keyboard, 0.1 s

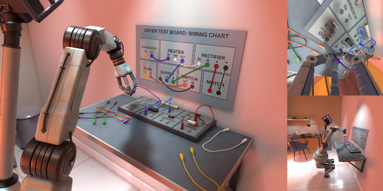R -62 374 1011, 36 92 -16, 84 -40 -37, 9, tips 0 -13 145, 11 6 146, -11 5 146. Base. Camera 505, 0 36 93, 100 -1 0

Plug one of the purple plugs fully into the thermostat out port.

> d14 f1 w18 k1 l3 x9
